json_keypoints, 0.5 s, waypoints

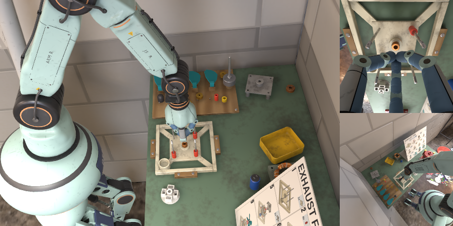R 340 -71 68, 1 0 -100, 72 -70 1, 1, tips 0 -9 145, 7 4 145, -7 4 145. Base. Camera 215 -779 1035, 8 64 -77, 96 -25 -10
{"arm": {"points": [339.0, -71.3, 188.1, 332.8, -64.0, 68.0, 348.0, -78.7, 68.2], "thumb": [0.0, -9.4, 144.9], "index": [7.0, 3.8, 144.8], "middle": [-7.4, 3.9, 144.6]}, "base": [0.0, 0.0, 0.000]}

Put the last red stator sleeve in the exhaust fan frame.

{"arm": {"points": [381.5, -30.3, 268.1, 366.2, -15.2, 148.0, 398.0, -45.9, 148.2], "thumb": [0.0, -20.9, 146.9], "index": [17.4, 10.3, 147.0], "middle": [-18.1, 10.2, 146.8]}, "base": [0.0, 0.1, 0.000]}
